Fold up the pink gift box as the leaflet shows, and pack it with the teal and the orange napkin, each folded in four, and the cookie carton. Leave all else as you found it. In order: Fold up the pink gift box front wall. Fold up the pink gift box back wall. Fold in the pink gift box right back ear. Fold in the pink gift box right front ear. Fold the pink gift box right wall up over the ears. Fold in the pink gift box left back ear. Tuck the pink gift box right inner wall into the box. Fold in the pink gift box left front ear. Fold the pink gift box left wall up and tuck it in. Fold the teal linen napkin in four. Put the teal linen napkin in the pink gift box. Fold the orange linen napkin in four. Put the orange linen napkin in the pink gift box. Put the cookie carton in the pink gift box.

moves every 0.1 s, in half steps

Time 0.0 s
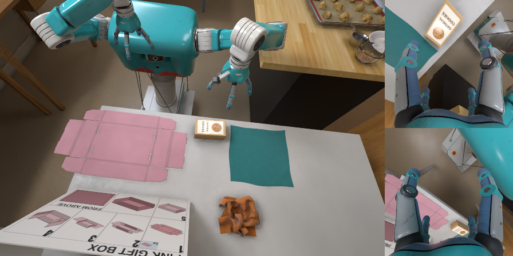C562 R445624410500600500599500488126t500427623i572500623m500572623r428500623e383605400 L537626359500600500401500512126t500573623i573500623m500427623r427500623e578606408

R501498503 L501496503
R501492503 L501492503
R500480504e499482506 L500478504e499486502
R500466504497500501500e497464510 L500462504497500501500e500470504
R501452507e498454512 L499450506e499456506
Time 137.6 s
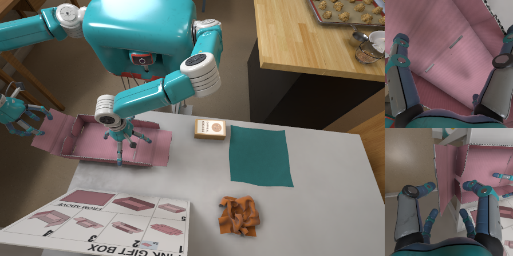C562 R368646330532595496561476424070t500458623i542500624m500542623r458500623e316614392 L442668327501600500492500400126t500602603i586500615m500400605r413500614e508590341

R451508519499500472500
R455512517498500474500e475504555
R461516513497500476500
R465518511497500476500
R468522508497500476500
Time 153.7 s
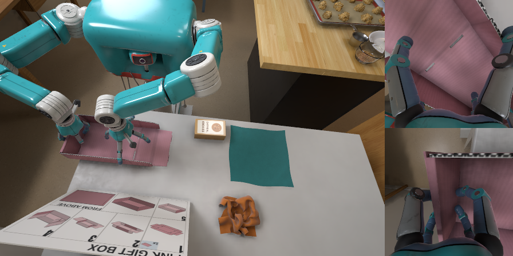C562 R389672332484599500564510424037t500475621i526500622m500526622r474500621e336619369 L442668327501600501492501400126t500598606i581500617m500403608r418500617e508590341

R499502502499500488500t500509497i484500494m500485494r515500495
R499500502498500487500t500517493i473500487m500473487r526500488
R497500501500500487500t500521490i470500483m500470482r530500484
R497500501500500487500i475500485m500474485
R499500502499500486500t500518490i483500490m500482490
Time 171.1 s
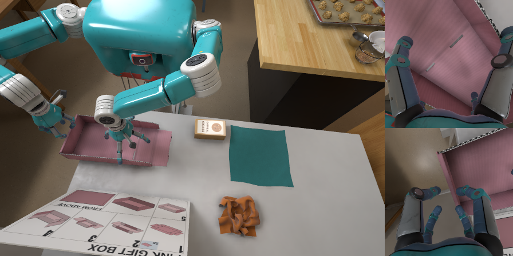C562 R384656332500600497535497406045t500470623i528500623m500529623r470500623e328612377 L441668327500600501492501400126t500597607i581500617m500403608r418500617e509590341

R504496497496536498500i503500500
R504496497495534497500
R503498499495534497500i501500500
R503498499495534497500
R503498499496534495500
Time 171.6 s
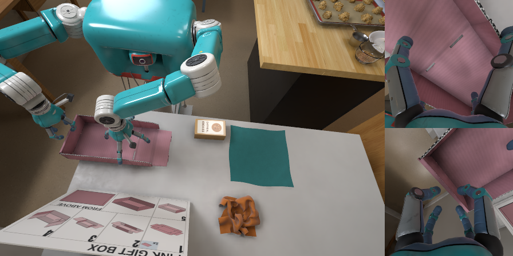C562 R385656331500600493506493400046t500470623i530500623m500529623r470500623e328612377 L441668327500600501492501400126t500597607i581500617m500403608r418500617e509590341

R503498499496534495500
R503498499495534497500
R504498497495536497500
R504498497495536497500
R504498497495534497500e500494500
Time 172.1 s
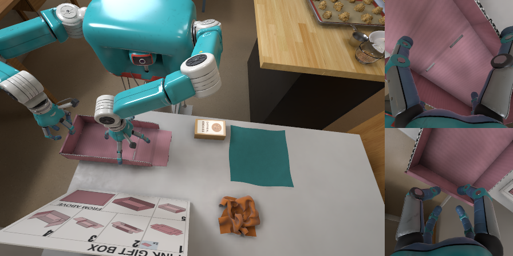C562 R385656330500599487470488405046t500470623i530500623m500529623r470500623e327612377 L441668327500600501492501400126t500597607i581500617m500403608r418500617e509590341

R503496499495534497500
R501496498495534497500
R504496497496534495500
R504496497496534495500
R503496499495534497500
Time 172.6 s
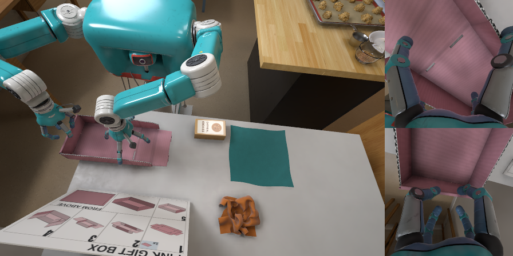C562 R386656329499599483441485421046t500470623i530500623m500529623r470500623e327612377 L441668327500600501492501400126t500597607i581500617m500403608r418500617e509591341

R503496499495534497500
R504496497496534498500
R504502497492528498500
R501512494485514499500
R499520493477504501500 L504506502
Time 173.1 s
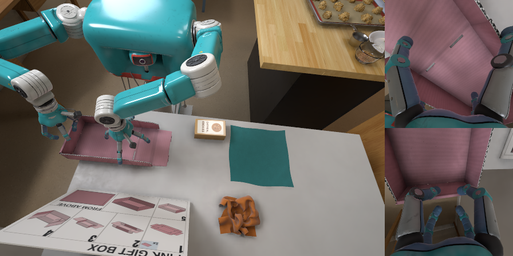C562 R386658327496597474424480438046t500470623i530500623m500529623r470500623e327613377 L441668327500600501492501400126t500597607i581500617m500403608r418500617e509591341

R499524490474500502500
R499524490474500502500
R498524492476500503500
R499518493480498503500
hold
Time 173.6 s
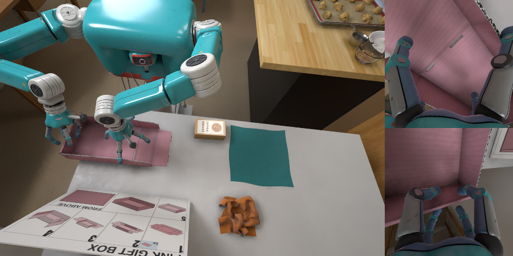C562 R386664324494589455426466443046t500470623i530500623m500529623r470500623e325618380 L441668327500600501492501400126t500597607i581500617m500403608r418500617e509591341

hold
hold
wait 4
R500498500498500499500
R500502500496500500500
R503506499496500500500
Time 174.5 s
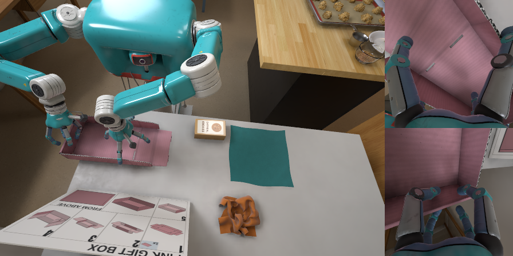C562 R386664324494588453425465443046t500470623i530500623m500529623r470500623e324618380 L441668327500600501492501400126t500597607i581500617m500403608r418500617e509591341

R503510499496500500500
R501510498495500502500
R500508500495500502500
R503508499496500500500
R503508499496500500500
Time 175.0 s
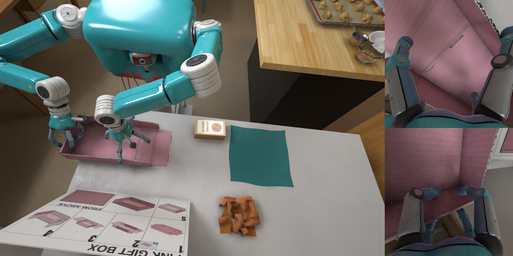C562 R386668324494586449426462445046t500470623i530500623m500529623r470500623e324621380 L441668327500600501492501400126t500597607i581500617m500403608r418500617e509591341

R502508501e496500503
R500506500
R500504500
R499506502
R499506502
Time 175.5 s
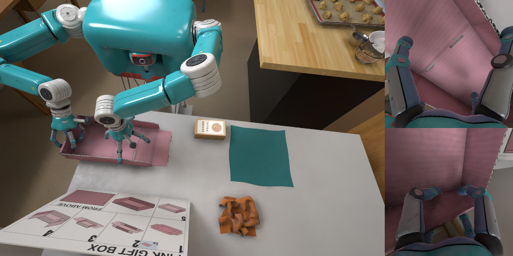C562 R386670324494586449426462445046t500470623i530500623m500529623r470500623e324621381 L441668327500600501492501400126t500597607i581500617m500403608r418500617e509590341

R500506500
R502508501
hold
R499500502
R500498500
Lt500497502m500505503
hold
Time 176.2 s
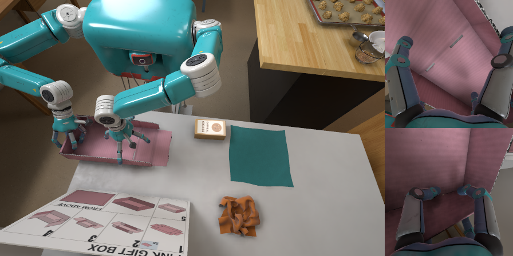C562 R386672324494586449426462445046t500471623i530500623m500529623r470500623e324623381 L442668327500600501492501400126t500597606i581500617m500403608r418500617e509590341

hold
R502494501
hold
R502494501
Rt500503500i497500500m500496500r503500500
Rt500505500i495500500m500494500r505500500
Rt500505500
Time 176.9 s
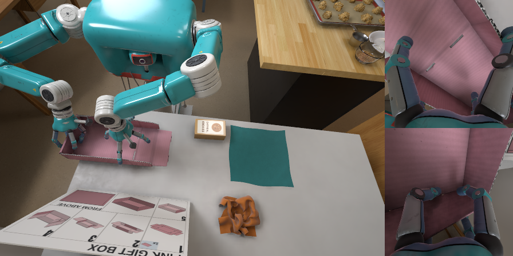C562 R386672324494586449426462445043t500472623i529500623m500528623r471500623e324622381 L442668327500600501492501400126t500597606i581500617m500403608r418500617e509591341

Rt500505500i495500500m500494500r505500500
Rt500505500i495500500m500494500r505500500
Rt500505500i495500500m500494500r505500500
Rt500505500i495500500m500494500r505500500
Rt500505500i495500500m500494500r505500500
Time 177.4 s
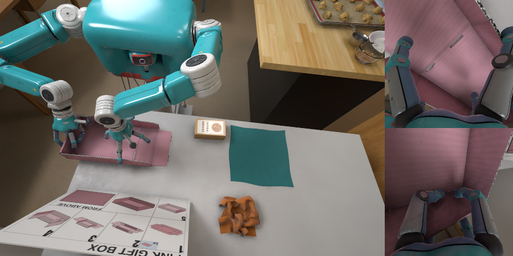C562 R386672324494586449426462445025t500480623i521500623m500519624r479500623e324622381 L442668327500600501492501400126t500597606i581500617m500403608r418500617e509591341

Rt500505500i495500500m500494499r505500500
Rt500505500i495500500m500499499r505500500
Rt500505500i495500500r505500500
Rt500505500i495500500r506500500
Rt500500499i495500500r501500500
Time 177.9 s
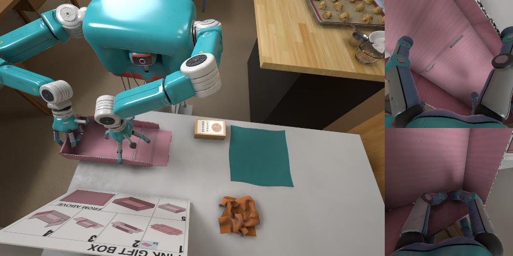C562 R386672324494586449426462445018t500486624i515500623m500518623r484500624e324622381 L442668327500600501492501400126t500597606i581500617m500403608r418500617e509591341

R500496500t500499499i495500500r500500499
Rt500504498i496500498m500496498r507500497
Rt500512495i487500493m500486494r517500492
Rt500518491i478500485m500477487r526500485
Rt500518489i475500482m500476485r528500482
hold
Ri477500484m500478486r526500483
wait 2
R501498503
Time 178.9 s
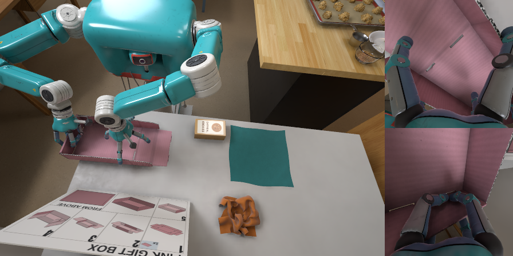C562 R386672323494586449426462445011t500490622i510500622m500514622r487500623e324622381 L442668327500600501492501400126t500597606i581500617m500403608r418500617e509591341

R501500503
hold
R500502500
R500504500
hold
R500506500
R500508500
R499510502
R499512502
R500514500
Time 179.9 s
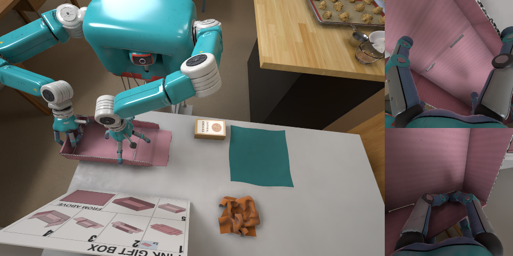C562 R386672323494585448426461445011t500490622i510500622m500514622r487500623e324623381 L442668327500600501492501400126t500597606i581500617m500404608r418500617e509591341

R500516500
R500518500i478500485m501478486
Lt500496503m500503502
R499520502
R499522502
R499524502
R500526500
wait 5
R499526502503500499500
R499528502500500500500
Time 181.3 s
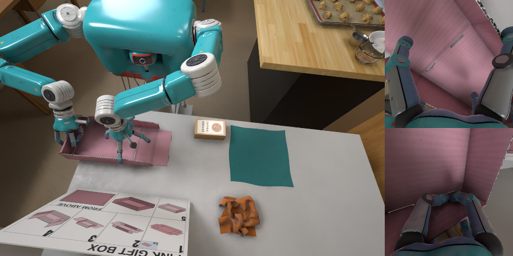C562 R386672323494584446426460446010t500490622i510500622m500514622r487500623e324624381 L442668327500600501492501400126t500596606i581500617m500404608r418500617e509591341

R499528502498500499500
hold
R499528502501500498500
R499528502500500500500
R499530502500500500500
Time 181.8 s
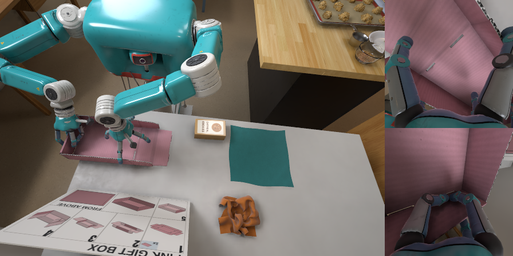C562 R386673323494582443426458447010t500490622i510500622m500514622r487500622e324624382 L442668327500600501492501400126t500596606i581500617m500404608r418500617e509591341

R499530502498502499500
hold
R499530502500500500500
R499530502498500499500
R499532502498500499500
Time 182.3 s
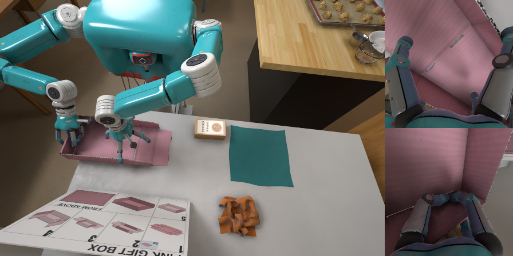C562 R387673324493580440426455449010t500491622i510500622m500514622r487500622e324625382 L442668327500600501492501400126t500596606i581500617m500404608r418500617e509591341

R497532501498500499500
R499532502496500500500 Lt500496504m500503501
hold
hold
hold
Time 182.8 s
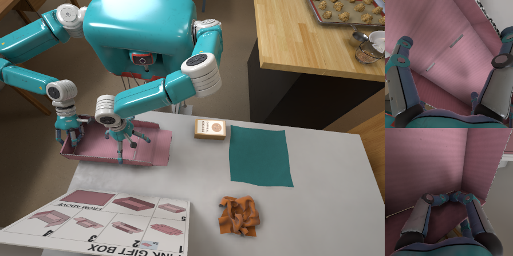C562 R387673324494579439426455449010t500491622i510500622m500514622r487500622e323625382 L442668327500600501492501400126t500597606i581500617m500404608r418500617e509591341

hold
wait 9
Rt500514492i480500487m500480488r524500486
R496534503496502500500t500513493i481500488m500482490r522500488
R496534503493502501500t500512493i483500489m500483490r521500488
Rt500511494i483500490m500484491r520500489
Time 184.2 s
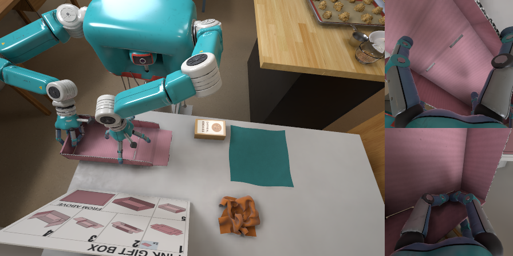C562 R387672324494579438426455450010t500490622i510500622m500514622r487500623e323626382 L442668327500600501492501400126t500596607i581500617m500404608r418500617e509591341

R496534503493502501500i484500490r519500490
hold
Ri485500491m500485492
R497534501492502502500t500510495r518500491
hold
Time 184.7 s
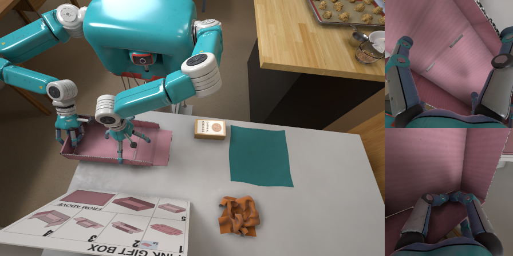C562 R387672324494578438427454450011t500490622i511500622m500514622r487500623e323626383 L442668327500600501492501400126t500596607i581500617m500404608r418500617e509591341

Rm500486492
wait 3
Rt500509496i488500493m500488494r515500493
Rt500507497i489500494m500490495r514500494
Ri491500495m500491496r513500495
Rt500506497r512500495
Ri492500495m500492496r511500495
Ri492500496
Rt500505498m500493497r510500496
hold
Ri493500496
hold
hold
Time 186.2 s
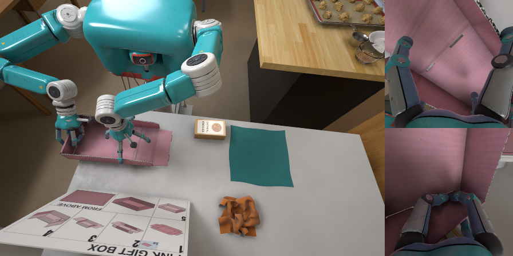C562 R387672324495578437427455449012t500490622i511500622m500515622r487500623e323626383 L442668327500600501492501400126t500596607i581500617m500404608r418500617e509591341

R499500497500500500500
hold
hold
hold
R500498500500500500500
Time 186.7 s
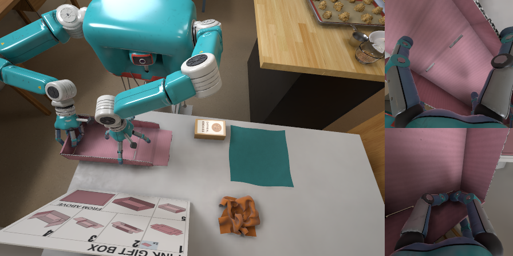C562 R387672323495579439427455449012t500489623i511500622m500515623r486500623e323625383 L442668327500600501492501400126t500596607i581500617m500403608r418500617e509591341

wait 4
Rt500503499i497500499m500497499r505500498
Rt500500501i499500500m500499500r501500500
Rt500498500i501500500m500501500r499500500 Lt500497502m500505503
Rt500497500i503500500m500503500r497500500
Rt500496499i504500499m500504499r497500499
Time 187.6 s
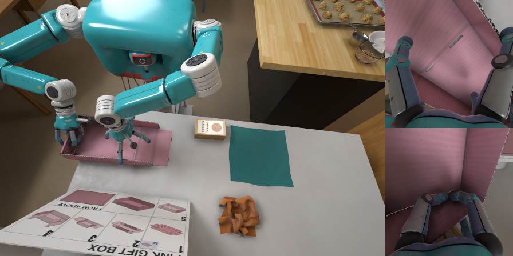C562 R387672323495579439427456448016t500487623i513500623m500517623r484500624e323625383 L442668327500600501492501400126t500596607i581500617m500403608r418500617e509590341

Rr497500500
hold
Ri501500500m500499500
Rm500497500
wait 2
R499512502502500501500
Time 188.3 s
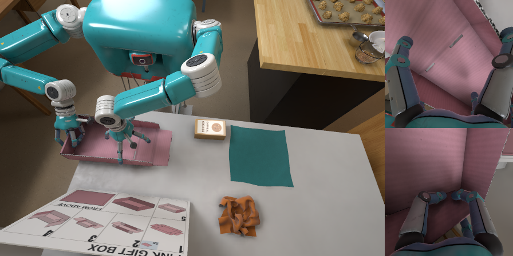C562 R387672323495579439427456448020t500484622i516500622m500517622r482500623e323625383 L442668327500600501492501400126t500596607i581500617m500403608r418500617e509591341

R498524504503500499500m500499500
R498520504503500499500
R499518502
Rt500500501
Rt500500501
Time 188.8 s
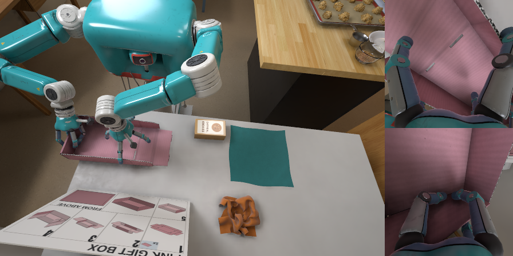C562 R387674324497581442427458446018t500486622i516500622m500517622r482500623e323626383 L442668327500600501492502400126t500596607i581500617m500403608r418500617e509591341

hold
Rt500499501
hold
Rt500498501
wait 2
R498518499t500497501m500499500
R498522499492502502500
Lt500498502m500505503
Ri498500502m500497501r505500500
Rt500498501i498500501m500496500
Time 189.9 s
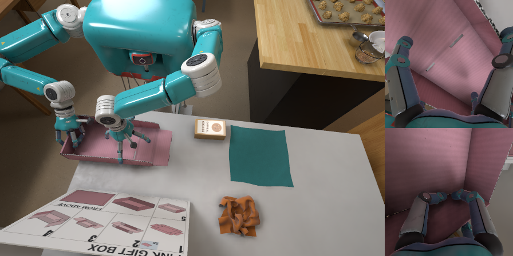C562 R387674324498581441427458446017t500486622i516500622m500516623r482500624e322626384 L442668327500600502492502400126t500596606i581500617m500404608r418500617e509591341

Ri497500501m500501500r506500500
Ri494500499r506500499
Ri494500500r501500499
Rt500499501i497500499m500497499r505500498
Rt500502499i493500496m500491497r510500495
Rt500506497i488500492m500486494r515500492
Rt500506497i487500492m500487494r515500492
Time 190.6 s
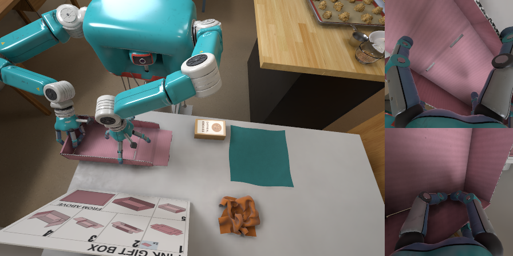C562 R386674324498581441427458446013t500487621i512500623m500513622r487500623e322626384 L442668327500600502492502400126t500596606i581500617m500404608r418500617e509591341

hold
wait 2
R500510500502506501500
R503502499512508499500
R503496499515508501500
R503492499514506503500
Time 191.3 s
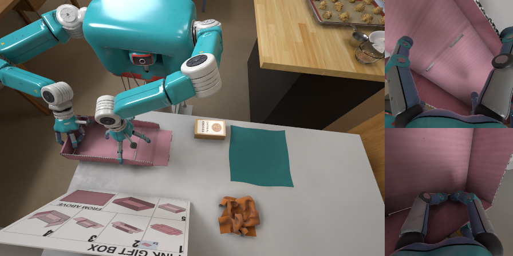C562 R386674324497585447425463445012t500487621i512500622m500513622r488500623e324625382 L442668327500600502492502400126t500596606i581500617m500404608r418500617e509591341

R503492499511508508500
R504492500507508513500i488500494
R503494499503506511500
hold
R502498501497502501500r515500492
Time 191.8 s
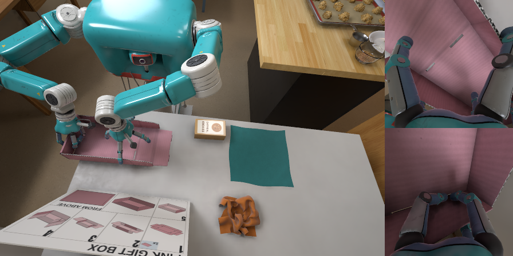C562 R387674324488588454425461446012t500487621i512500622m500513622r487500624e328624377 L442668327500600502492502400126t500596606i581500617m500404608r418500617e509591341

R502500501495502502500
R502500501495500502500
R502500501496500500500
R501500503496500500500
R501502503496502500500
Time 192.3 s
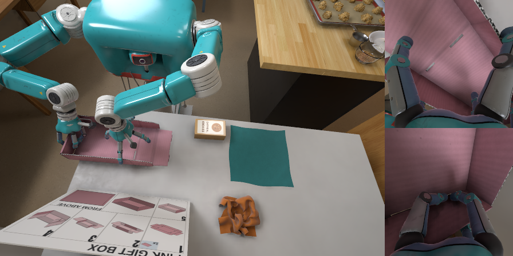C562 R387674323487586450426458448012t500488621i512500622m500513622r487500624e327625378 L442668327500600502492502400126t500596606i581500617m500404608r418500617e509591341

R502504501495502502500
R502506501493500501500
R501508503491500500500
R501510503490502501500
R501510503490502501500
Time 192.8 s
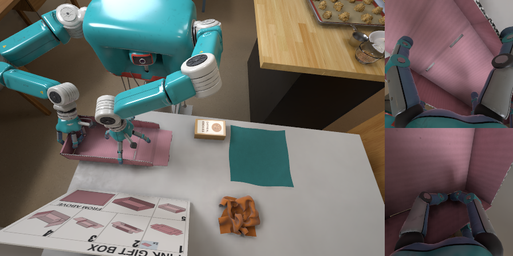C562 R387674324487584448426457449012t500488621i512500623m500513622r487500624e327625378 L442668327500600502492502400126t500596606i581500617m500404608r418500617e509591341

R501512503487500502500
R501514503485502503500
R501516503485502503500
hold
hold
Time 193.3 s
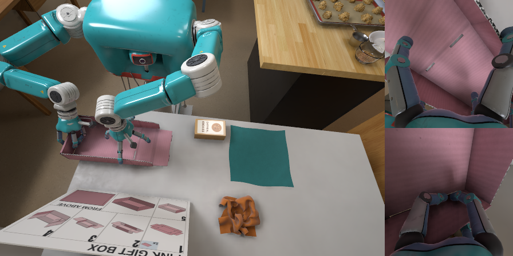C562 R387674324487584447426457449012t500488621i512500623m500513622r487500624e327626378 L442668327500600501492501400126t500596606i581500617m500404608r418500617e509591341

R501516503485502503500
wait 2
R500510500496500500500e496502503
R500504500505498498500
R498496499506498497500
R498492499506498497500
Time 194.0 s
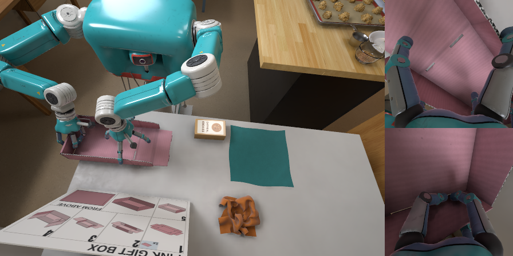C562 R387674324490588453425462445012t500488621i512500623m500513622r487500624e327624378 L442668327500600502492502400126t500596606i581500617m500404608r418500617e509591341

R500492500502498496500
R500492500500498496500
hold
hold
R500494500501500498500t500504498i491500495m500492496r511500494
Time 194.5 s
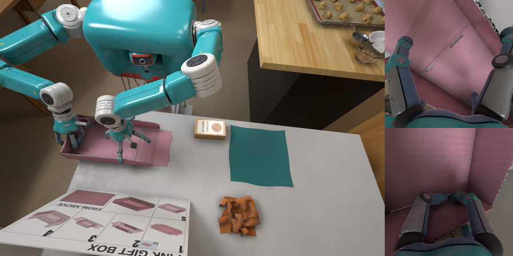C562 R387674324493588454425465444012t500487621i512500622m500513622r487500624e326623379 L442668327500600502492502400126t500596606i581500617m500404608r418500617e509591341

R500494500502500496500t500501500i497500499m500497499r504500499
R500492500503498495500t500499500i501500500m500501500r499500500
R500488500506498494500
R499480502511500497500t500499500i502500500m500502500r499500500
R500472504514500499500t500497499i502500499m500503499r498500499
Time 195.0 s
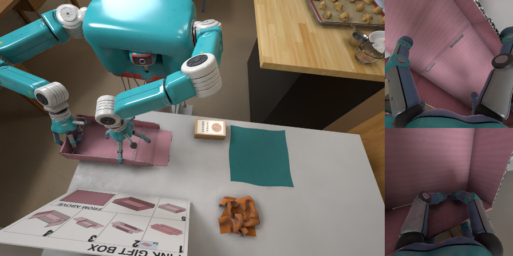C562 R387672324497590457425470442016t500486622i514500623m500515622r485500624e325622380 L442668327500600502492502400126t500596606i581500617m500403608r418500617e509591341

R501470507516500500500t500491500i509500500m500508500r490500499
R501470507517500498500t500485500i516500499m500515500r484500498
R502472508519500499500t500489501i513500500m500513501r487500499
R502470508519500499500t500494501i508500500m500508501r493500500
R499462511519500499500i502500501m500502501
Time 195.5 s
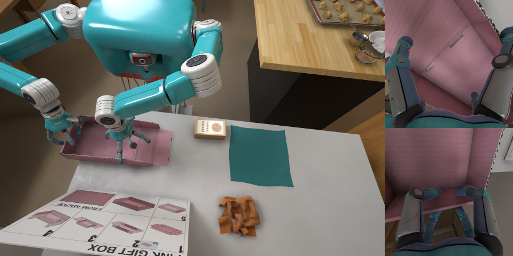C562 R387664326498596473424481438044t500472622i528500623m500529623r471500623e327617377 L442668327500600502492502400126t500596606i581500617m500404608r418500617e509591341

R498454512522500498500
R498450512523500499500r501500500e509470491
R495452513523498499500e508470493
R481464519516484500500
R465476522507470499500
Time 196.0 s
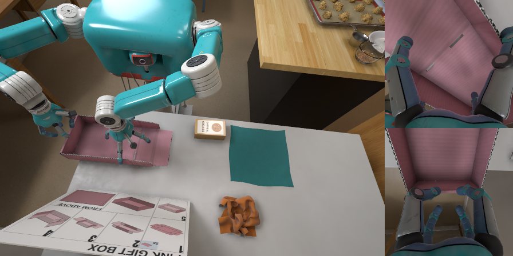C562 R386654329499600491425494434044t500471623i529500623m500529623r471500623e328611377 L442668327500600502492502400126t500596606i581500617m500404608r418500617e509591341

R459482526504464502500
R459482526504464502500
R459482526504464502500
R456482526504464502500
R456482526504464502500
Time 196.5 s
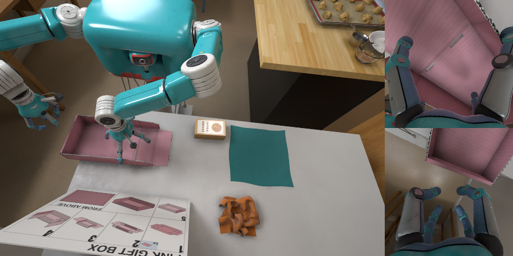C562 R373649337501600495454496411044t500471623i528500623m500529623r471500623e320608386 L442668327500600502492502400126t500596606i581500617m500404608r418500617e509591341

R459482526504464502500
R460482524504464502500
R459482526504464500500
R458482527504464500500
R462482525504466502500
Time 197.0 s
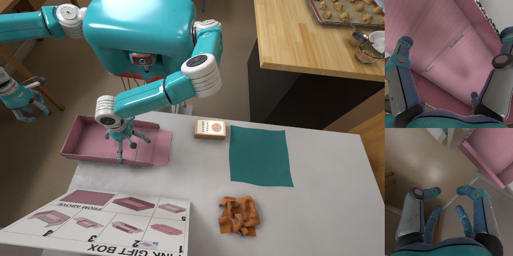C562 R362645344501600499487499401044t500471623i528500623m500529623r471500623e314606396 L442668327500600502492502400126t500596606i581500617m500404608r418500617e509591341

R476488515504478502500
R491494504502492501500
hold
hold
L500502500
L500498500500500500500
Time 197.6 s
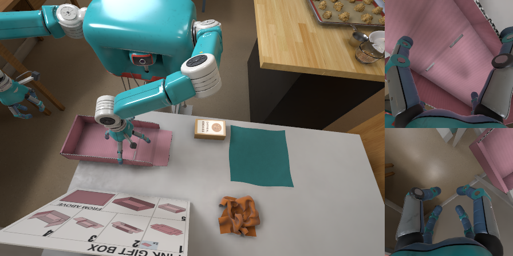C562 R359644346500600500496500400044t500471623i528500623m500529623r471500623e313605399 L442668327500600502492502400126t500596607i581500617m500404608r418500617e509591341

L499498502500504500500
L499500502500508500500
L497500505500512500500
L496500507500518500500
L495500509498526499500
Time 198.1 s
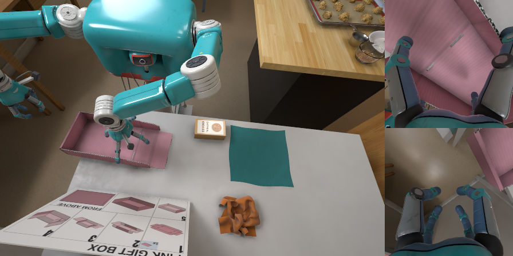C562 R359644345500600500496500400044t500471623i528500623m500529623r471500623e313605399 L441668327501600502482502402126t500596607i581500617m500405610r418500617e509591341

L495500509498530499500t500497503m500502501
L493500512500534500500
L492500514500536500500
L491500516500536500500
L491502516500536500500
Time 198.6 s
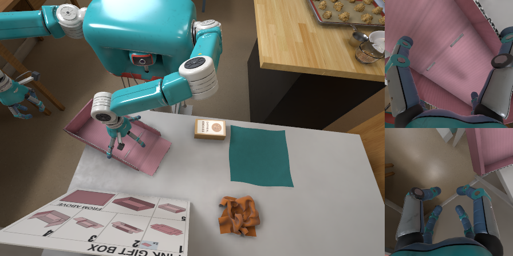C562 R359644345500600500496500400044t500471623i528500623m500529623r471500623e313605399 L439667330501600502453502412126t500596607i581500617m500405610r418500617e507592341

L492502514500536500500
L491500513500536500500
L489500512500536500500
L490502510500534500500
L494502508500522500500
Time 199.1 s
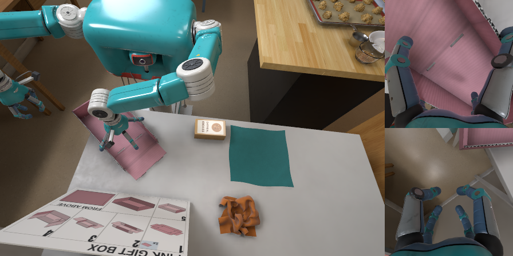C562 R359644346500600500496500400044t500471623i528500623m500529623r471500623e313605399 L437667332502600501429502430126t500596607i581500617m500405610r418500617e506594341

L498500504500510500500t500496504i499500501
hold
hold
L494500506500516500500
L490500510500530500500
